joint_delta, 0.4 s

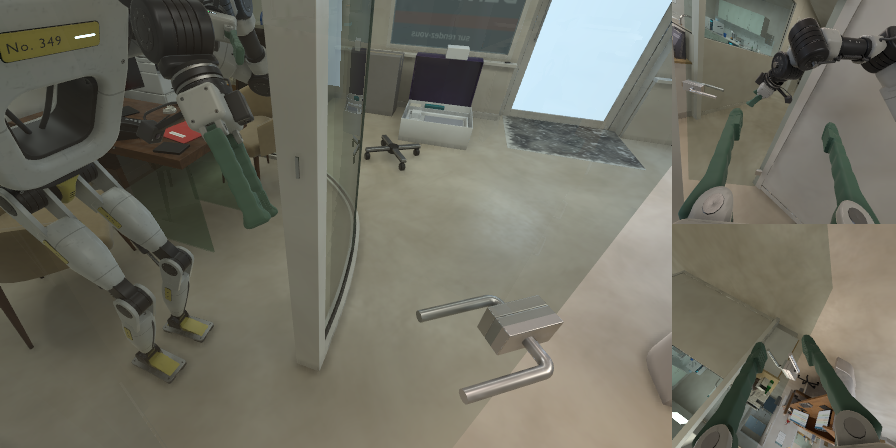R joints 151 10 -127 86 -69 -2 132, 748 -226 1158, 55 -29 -78, -32 79 -52, 56. L joints 78 35 -21 141 -62 -18 -67, 492 35 1297, 45 -88 -12, -86 -47 21, 124. Torso joints 462. Camera 957 -523 1422, -24 74 -63, 94 33 3

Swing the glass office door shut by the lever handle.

R430473514444534321385500 L499499499499500500499500
